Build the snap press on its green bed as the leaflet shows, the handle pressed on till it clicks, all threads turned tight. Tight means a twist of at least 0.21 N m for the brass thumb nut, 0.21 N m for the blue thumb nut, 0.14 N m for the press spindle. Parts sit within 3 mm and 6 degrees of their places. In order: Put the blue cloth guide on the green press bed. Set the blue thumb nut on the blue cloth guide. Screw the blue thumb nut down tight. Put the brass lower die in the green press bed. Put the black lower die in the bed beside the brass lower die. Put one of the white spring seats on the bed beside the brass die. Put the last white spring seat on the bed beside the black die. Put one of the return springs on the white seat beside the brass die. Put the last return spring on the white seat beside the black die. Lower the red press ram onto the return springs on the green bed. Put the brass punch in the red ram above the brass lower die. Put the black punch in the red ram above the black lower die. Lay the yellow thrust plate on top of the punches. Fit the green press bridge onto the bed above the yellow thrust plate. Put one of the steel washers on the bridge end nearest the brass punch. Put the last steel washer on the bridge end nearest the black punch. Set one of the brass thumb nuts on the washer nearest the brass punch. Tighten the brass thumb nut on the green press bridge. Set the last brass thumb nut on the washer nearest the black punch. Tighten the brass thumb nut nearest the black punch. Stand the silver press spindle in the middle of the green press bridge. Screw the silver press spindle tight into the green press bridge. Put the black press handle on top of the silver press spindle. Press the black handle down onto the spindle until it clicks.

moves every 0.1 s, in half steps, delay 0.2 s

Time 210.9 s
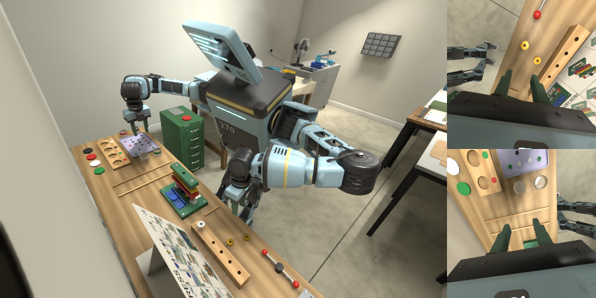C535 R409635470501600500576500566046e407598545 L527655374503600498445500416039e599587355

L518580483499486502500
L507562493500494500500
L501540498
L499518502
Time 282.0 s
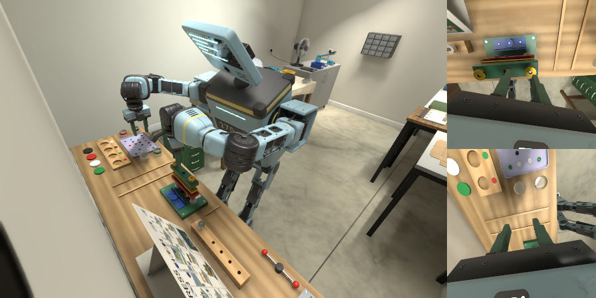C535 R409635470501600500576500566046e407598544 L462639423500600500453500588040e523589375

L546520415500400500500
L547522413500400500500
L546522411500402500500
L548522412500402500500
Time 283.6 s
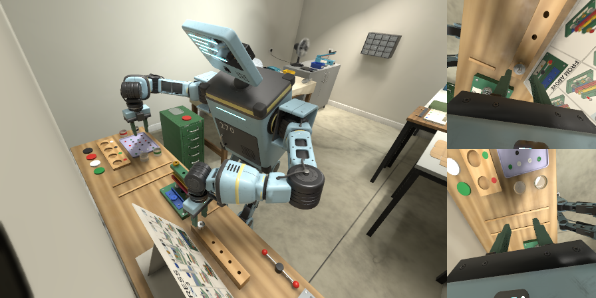C535 R409634470501600500576500566046e407599544 L490665371500600501441500419040e564600353

hold
L500500500
hold
L500500500500498500500
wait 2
L506512502498498499500
L509526504
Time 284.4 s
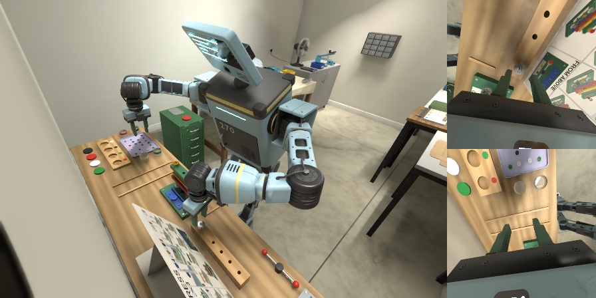C535 R409635470501600500576500566046e407599544 L490665371500600501442500419040e564600353

L508534503498498499500
L502534501
L500530500
L500522500
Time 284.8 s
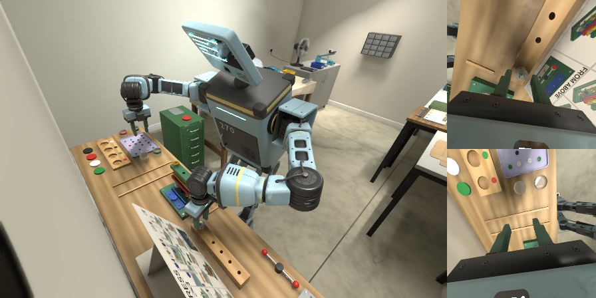C535 R409635470501600500576500566046e407599544 L491671371501600499443500418040e565602353

L500510500
hold
L500500500
L500500500500500500482
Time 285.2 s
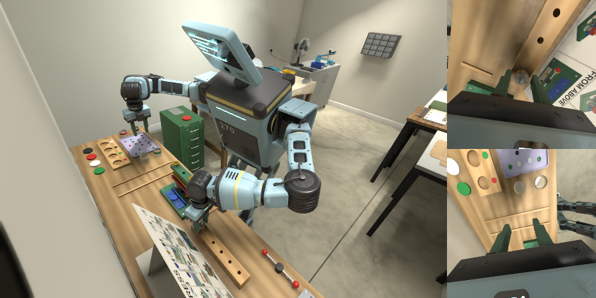C535 R409634470501600500576500566046e407599544 L491675371501600499443500418040e564604353

hold
hold
hold
hold
L500500500500500500493
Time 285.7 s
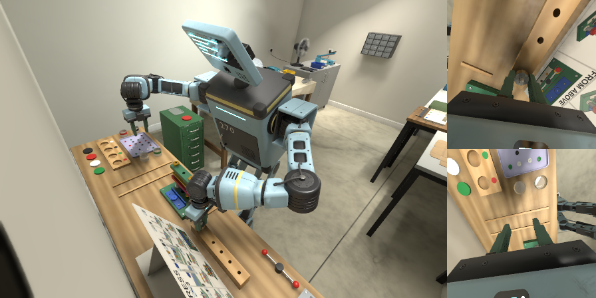C535 R409635470501600500576500566046e407599544 L491675371501600499443500418027e564604353

L500500500500500500504
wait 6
L500478500
L500456500
L500454500
L499462502
L500456500
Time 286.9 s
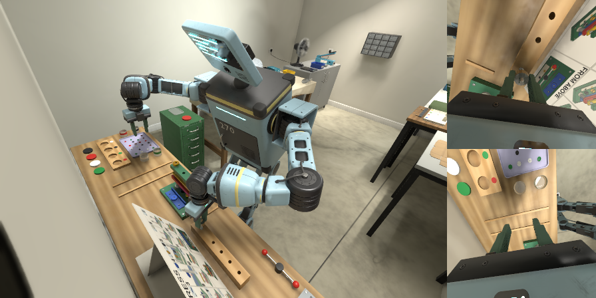C535 R409634470501600500576500566046e407599544 L491669371500600499443500418027e565602353

L499440502500498500500e503466499
L496420509500488500500e499456502
L491408521500476500500e491456503
L483408537500454500500e478454507
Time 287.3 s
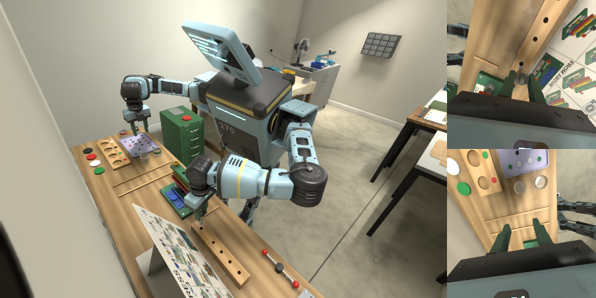C535 R409635470501600500576500566046e407599544 L491657372500600499445500417027e565597353

L476418551500434500500e465452513
L469432563499418502500
L466454571502410501500
L465464573502408501500
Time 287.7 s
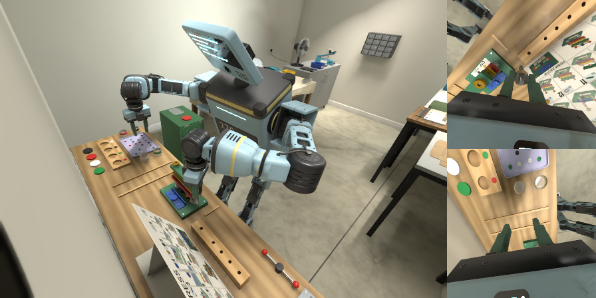C535 R409634470501600500576500566046e407598544 L487638381500600499482499402027e561586355

L465468573499406502500
L465470575499404502500e446462532
L465470575502402501500e447456537
L465472575502402501500
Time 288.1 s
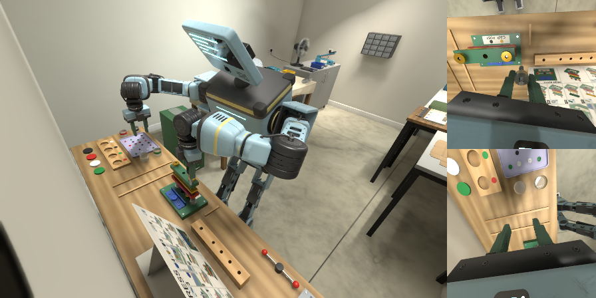C535 R409635470501600500576499566046e407598544 L479630397500600499550499414027e549579360

L464480574499402502500
L469510563499416502500
L477542550502438501500
L488548526502464501500
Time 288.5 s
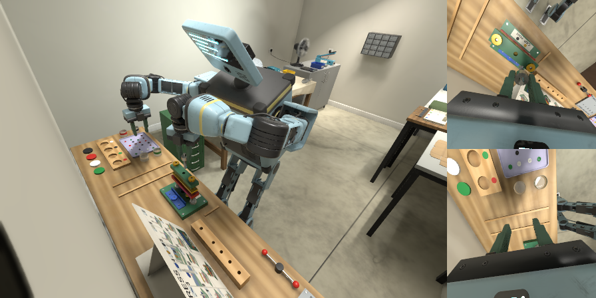C535 R409634470501600500576500566046e407598544 L471626413500600499595500469027e537570369

L495536508500486500500
L500520500
L500510500
hold
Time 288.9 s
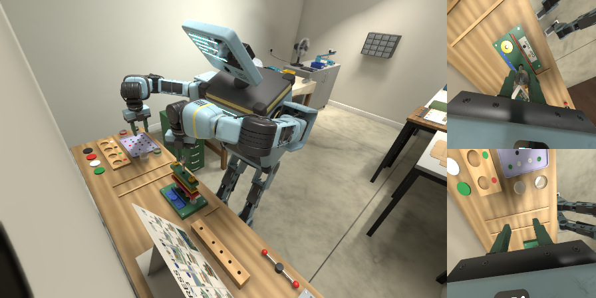C535 R409635470501600500576500566046e407598544 L469635419500600500600500492027e531573372

hold
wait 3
L501504498503500499500
L501508496506500499500
L499510494
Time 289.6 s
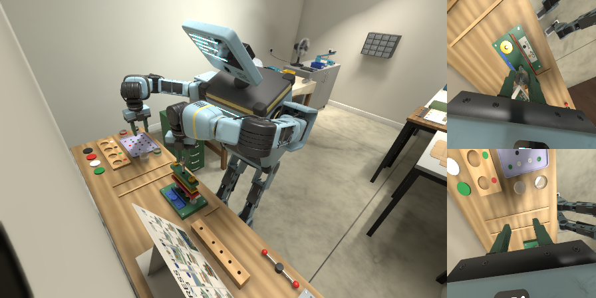C535 R409635470501600500576500566046e407598544 L469636419500600500600500492027e530573372

L498512499
L499512502
L502512501
hold
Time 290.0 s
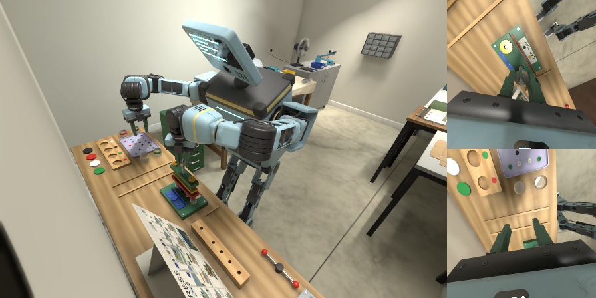C535 R409635470501600500576500566046e407598544 L469638418501600502600500492027e531575371

L500504500
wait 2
L500504500502546501500
L500504500502592501500
L500506500501608503500e498518496
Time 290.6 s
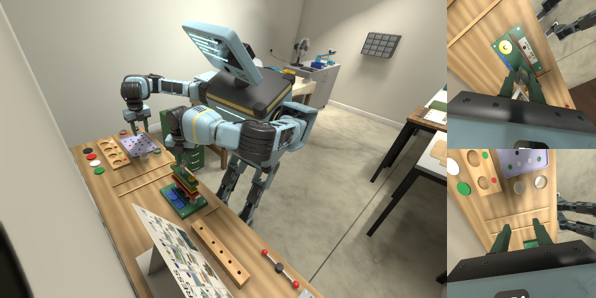C535 R409635470501600500576500566046e407598544 L469639418501600502599500487027e531576371

L502506501501610503500
L501506498501610503500
L501506498501610503500
L501506498501610503500
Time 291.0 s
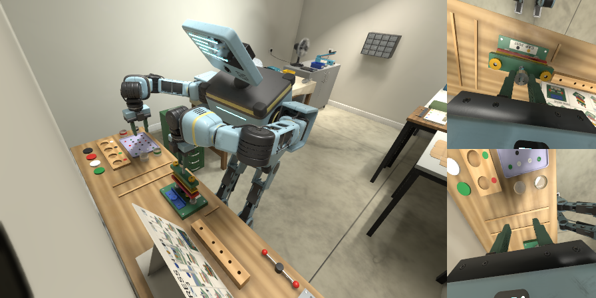C535 R409635470501600500576500566046e407598544 L469639418501600502559501419027e530579370

L501506498502604501500
L501504498500578500500
L503504499500552500500e501502498
L501504498500540500500
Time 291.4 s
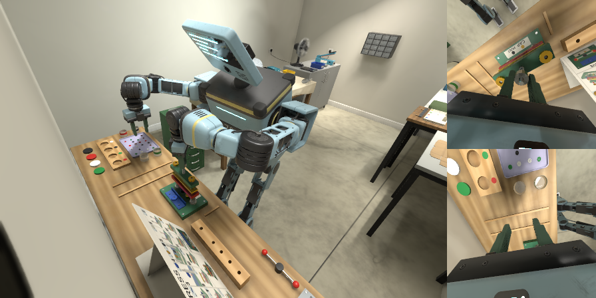C535 R409635470501600500576500566046e407598544 L469639418500600501486501401027e530583370

L501504498500538500500
L501504498500538500500
L501504498500542500500
L501504498502566501500
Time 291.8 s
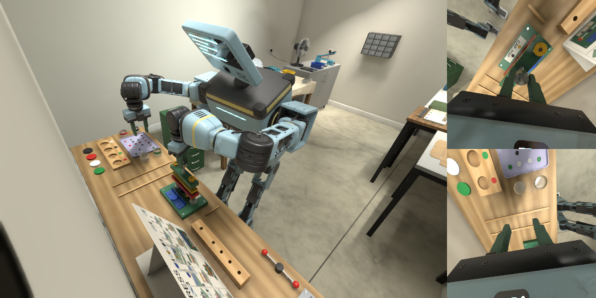C535 R409634470501600500576500566046e407599544 L469639418500600501456501410027e530584370

L501506498501594503500
L501506498499608502500
L501506498500610500500e497510501
L501506498500610500500
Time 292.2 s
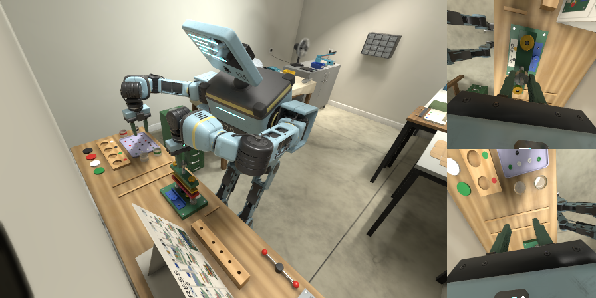C535 R409634470501600500576500566046e407599544 L469640418499600502415500448027e530586369

L501506498499610502500
L501506498501610503500
L501506498501610503500
L500506500499610502500
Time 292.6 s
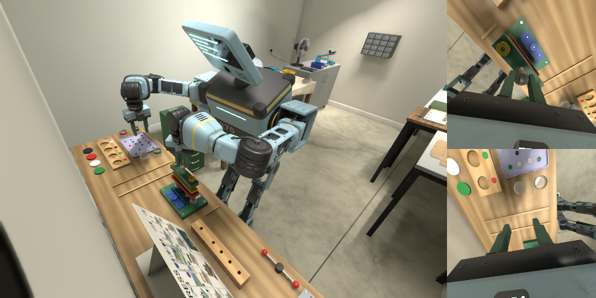C535 R409635470501600500576500566046e407599544 L469640418500600502404499527027e529588369

L500506500499610502500e500506500
L500506500501610503500
L500506500501610503500
L500504500502610501500
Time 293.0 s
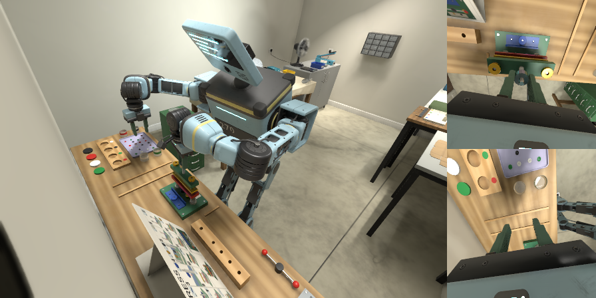C535 R409634470501600500576500566046e407598544 L469640418500600502455498589027e529590369

L500506500502596501510
L500504500502518501508
L500504500500434500500
L500500500501396498500e504488498
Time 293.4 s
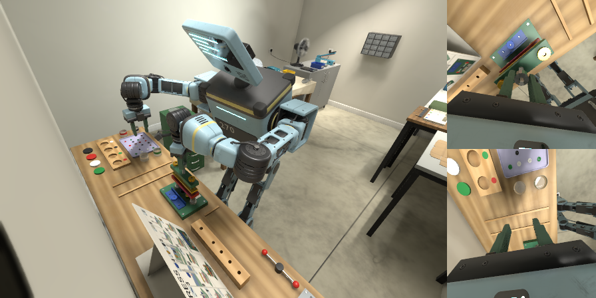C535 R409635470501600500576500566046e407598544 L469641418500600502522498597035e529592369

L500500500501390498500
L501500498499390497500
L500500500501388498500
L500500500500388500500
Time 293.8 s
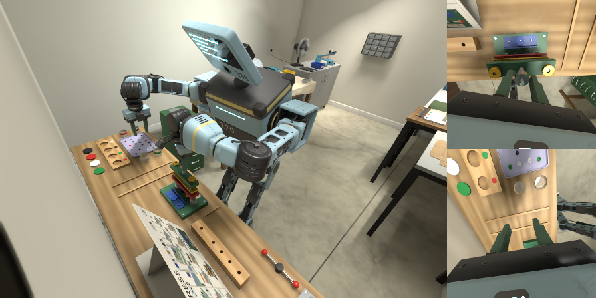C535 R409634470501600500576500566046e407598544 L469641418500600502449498586035e529591369

L500500500498390499500
L500500500501390498500e503488499
L500500500501388498500
L500500500499388497500
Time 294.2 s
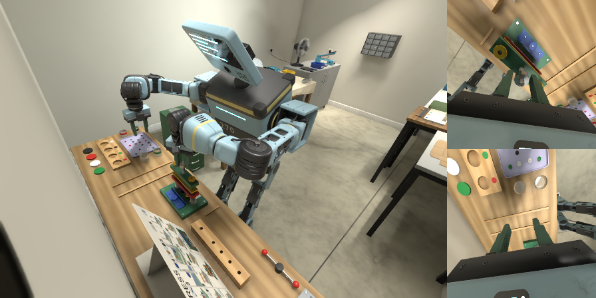C535 R409634470501600500576500566046e407598544 L469641418500600502402499519035e529590369

L502500501501390498500
L502500501500390500500
L500500500500388500500e501482503
L500500500501388498500
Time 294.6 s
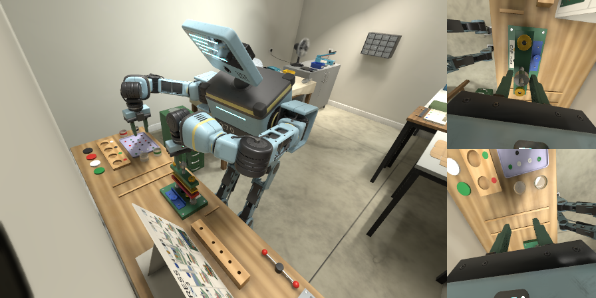C535 R409635470501600500576500566046e407598544 L469641418500600502421501439035e530587369

L500500500501390498500
L500500500499390497500
L500498500499388497500
L500500500500388500500
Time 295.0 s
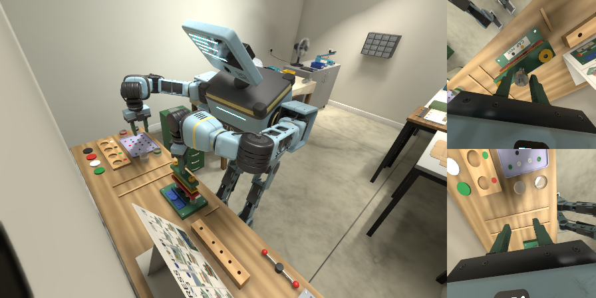C535 R409635470501600500576500566046e407599544 L469641418500600502494502400035e530584369

L500500500500390500500e502478504
L500500500499390497500
L499500502501388498500
L500500500501388498500
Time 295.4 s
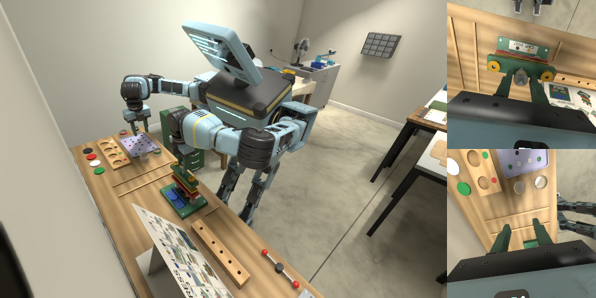C535 R409634470501600500576500566046e407599544 L469641418500600502571502430035e530581370

L500500500499390497500
L500500500498390499500
L500500500500396500500
L500498500500436500500
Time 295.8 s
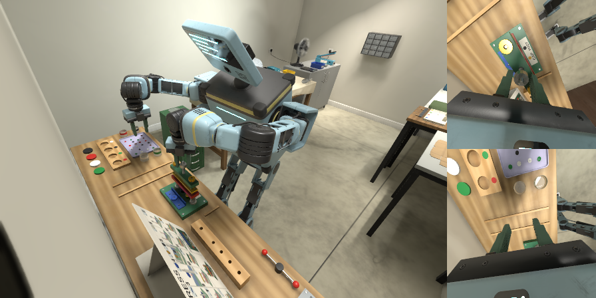C535 R409635470501600500576500566046e407598544 L469641418500600502600500507035e530577371

L500500500500478500500
hold
hold
L499500497500548500488
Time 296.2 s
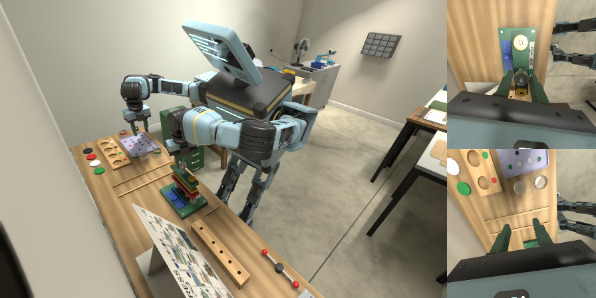C535 R409635470501600500576500566046e407598544 L469641418500600502589500545035e531575371

L501500498500596500500
L500502500500610500500e497514498
L500502500499610502500
L500502500501612503495
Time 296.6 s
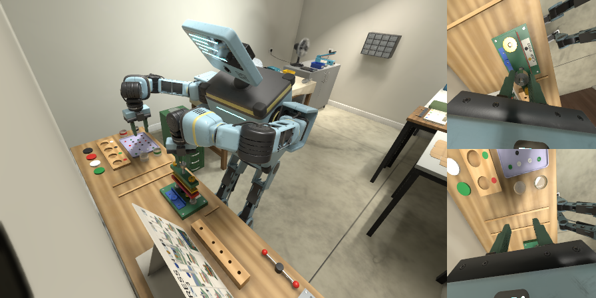C535 R409635470501600500576500566046e407599544 L469641418500600502600500500027e531577371

L500502500501612503500
L500502500501612503500
L500502500501606503500
L500502500501580503500
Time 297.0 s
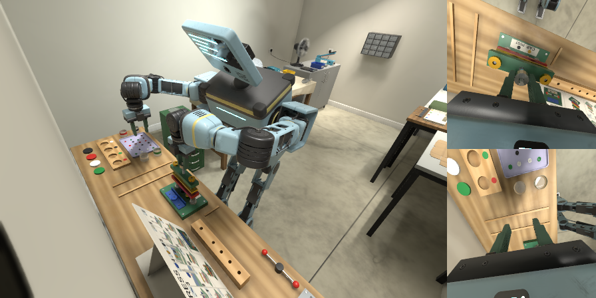C535 R409635470501600500576500566046e407599544 L469641418500600502566501425027e530581370

L500502500502552501500
L500502500502538501500
L500502500502536501500
L500502500502536501500
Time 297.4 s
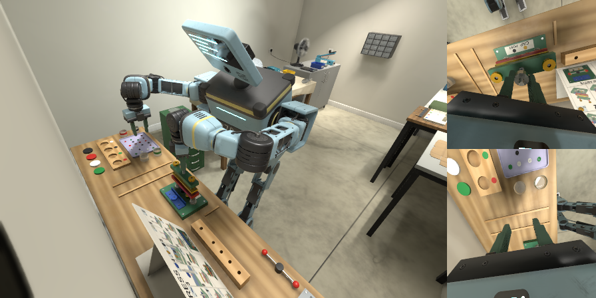C535 R409634470501600500576500566046e407599544 L469641418500600502518502402027e530584370

L500502500502542501500e504498498
L500502500502568501500
L500502500502596501500
L500502500502608501500
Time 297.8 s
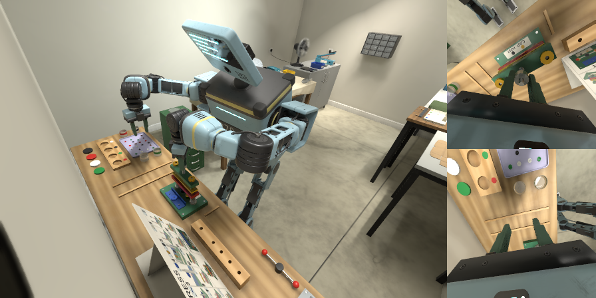C535 R409634470501600500576500566046e407599544 L469642418500600502485502401027e530584370

L501502498502610501500
L501502498501612503500
L501502498501612503500
L501502498502610501500
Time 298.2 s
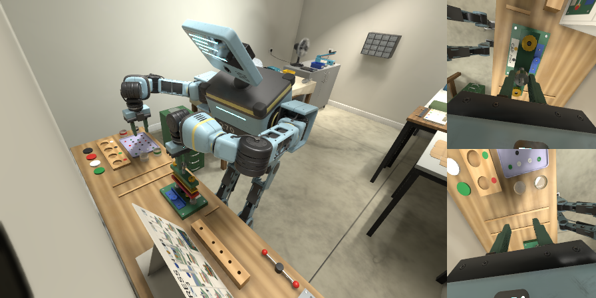C535 R409635470501600500576500566046e407598544 L469642418500600502418501443027e529587369

L500502500499610502500e501506498
L500502500499612502500
L500502500501612503500
L501502498501612503500
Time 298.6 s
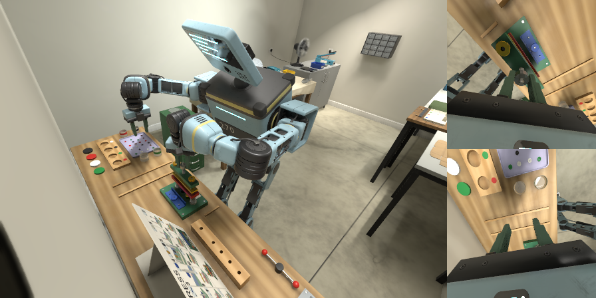C535 R409635470501600500576500566046e407598544 L469642418500600502403500524027e529590369

L500502500501610503500
L500502500501610503500
L500502500501612503500e501502498
L500502500502612501500
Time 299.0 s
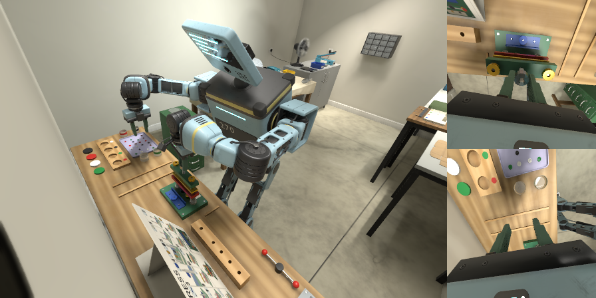C535 R409635470501600500576500566046e407598544 L469642418500600502454499589027e529592369

L500502500502596501510
L500500500502518501507
L500500500500434500500
L500500500501396498500
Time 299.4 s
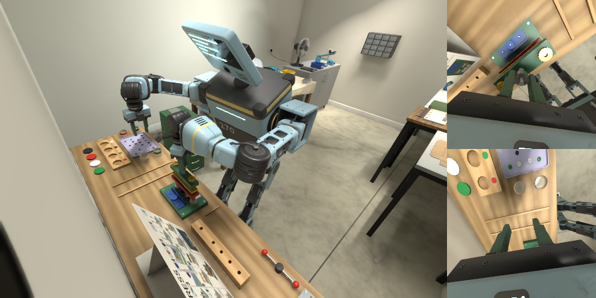C535 R409635470501600500576500566046e407599544 L469642418500600502523498597027e529593369

L500502500501388498500
L500502500501388498500e503488499
L500500500500388500500
L500498500500388500500
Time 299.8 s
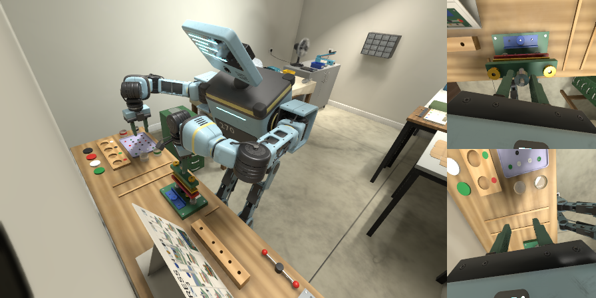C535 R409635470501600500576500566046e407599544 L469643418500600502449498586034e529592369

L500500500501390498500
L500500500501390498500
L500500500499390497500
L500500500499388497500
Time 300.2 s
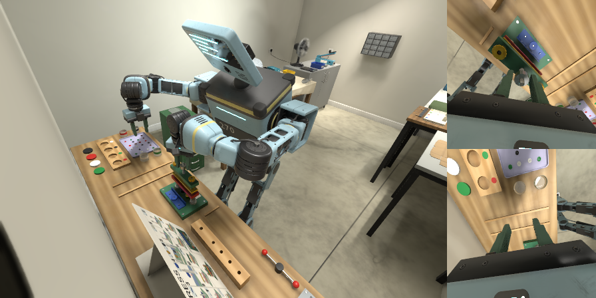C535 R409635470501600500576500566046e407599544 L469643418500600502402499518034e529590369

L500500500500388500500e502484501
L500500500500390500500
L500498500501390498500
L500500500501388498500
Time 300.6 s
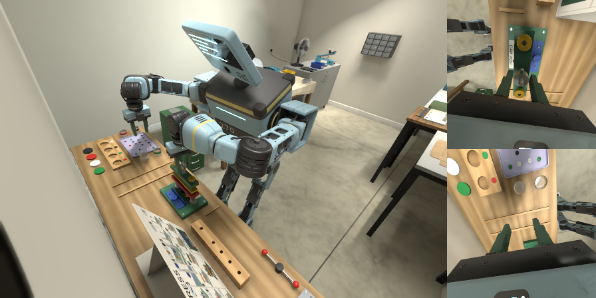C535 R409635470501600500576500566046e407599544 L469643418500600502421501438034e530588369

L500500500498388499500
L500500500498390499500
L500500500501390498500e501484503
L500500500501388498500
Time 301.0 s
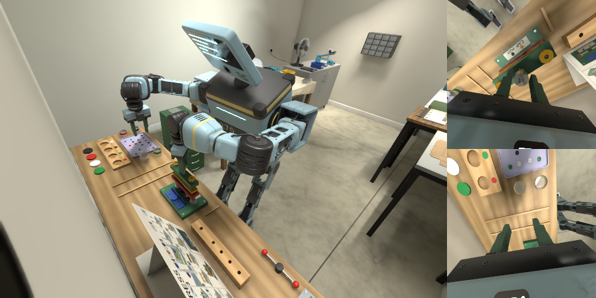C535 R409635470501600500576500566046e407599544 L469643418500600502494502400034e530586369

L500498500501388498500
L500500500501390498500
L500500500499390497500
L500500500499388497500
